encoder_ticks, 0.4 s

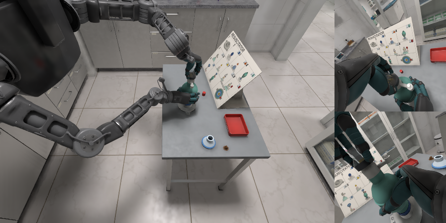R joints 40 3 -74 74 -25 -36 147, 580 211 118, 31 86 -40, 94 -33 0, 86, tips 15 -5 125, 21 98 127, 4 94 125, -13 93 122. L joints 77 39 -81 100 45 -106 108, 581 212 234, 0 -1 -100, -59 -81 0, 38, tips 15 -20 124, 24 -72 126, 6 -73 125, -10 -43 56. Torso joints 364. Base. Camera 587 -448 748, -12 61 -78, 98 20 0
2507,2083,1205,2887,1764,1633,3717,86,15,-5,125,21,98,127,4,94,125,-13,93,122,2922,2492,1127,3188,2564,844,3280,38,15,-20,124,24,-72,126,6,-73,125,-10,-43,56,364,0,0,2048

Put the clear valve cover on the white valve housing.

2508,2084,1205,2888,1767,1633,3716,71,14,21,127,20,89,128,5,84,124,-12,88,122,2929,2649,1109,3299,2591,1194,2834,23,16,-42,119,22,-61,123,6,-62,122,-10,-42,56,363,0,0,2048
